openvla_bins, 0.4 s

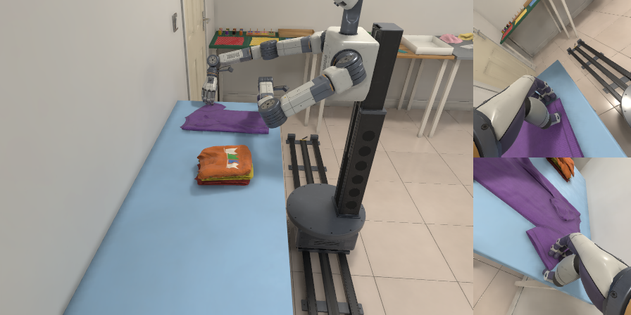R -140 -321 1948, -6 83 55, -13 54 -83, 32, tips 15 24 124, 21 70 125, 4 71 125, -13 69 122, -28 71 110. L 164 -251 1845, -1 84 55, -10 54 -83, 31, tips 15 -24 124, 21 -70 125, 4 -71 125, -12 -67 122, -28 -69 109. Base. Camera 816, 1 -84 -55

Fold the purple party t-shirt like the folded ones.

127 130 125 128 128 128 67 128 131 128 128 126 128 128 126 128 128 124 128 128 124 127 127 130 125 128 128 128 62 128 126 128 128 131 128 128 129 128 128 129 128 128 131 128 128 128 128
